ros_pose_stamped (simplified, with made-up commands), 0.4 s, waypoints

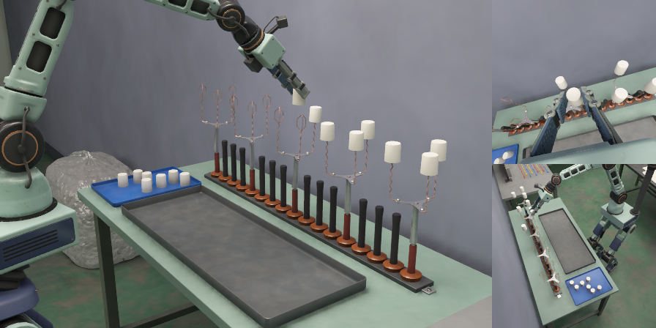R 685 -236 392, 68 -18 -71, -26 -96 0, 32. Base. Camera -505 -1156 696, 70 64 -32, 67 -74 -2
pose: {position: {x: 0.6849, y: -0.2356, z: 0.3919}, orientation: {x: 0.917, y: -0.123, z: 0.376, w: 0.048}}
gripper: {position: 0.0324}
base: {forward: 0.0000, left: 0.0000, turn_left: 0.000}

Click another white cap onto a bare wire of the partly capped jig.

pose: {position: {x: 0.6863, y: -0.2403, z: 0.3822}, orientation: {x: 0.916, y: -0.124, z: 0.379, w: 0.050}}
gripper: {position: 0.0000}
